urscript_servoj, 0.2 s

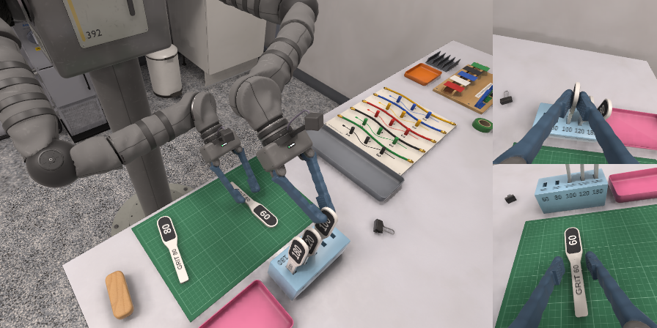R joints 53 8 -87 100 39 -110 -59, 548 82 35, 77 4 -64, 5 -100 1, 38. L joints 85 25 -95 90 50 -77 -76, 757 80 196, 84 -1 -55, -1 -100 0, 7. Camera 873 -235 650, -49 46 -74, 65 76 5
servoj([0.9228, 0.1357, -1.5215, 1.7480, 0.6785, -1.9227, -1.0325]) # right
rq_move(177) # right
servoj([1.4752, 0.4372, -1.6585, 1.5685, 0.8705, -1.3401, -1.3323]) # left
rq_move(241) # left

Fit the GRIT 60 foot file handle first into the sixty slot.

servoj([0.9147, 0.1339, -1.5449, 1.7219, 0.6475, -1.8864, -1.0298]) # right
servoj([1.4418, 0.4301, -1.6923, 1.5517, 0.8048, -1.3076, -1.2987]) # left
rq_move(255) # left
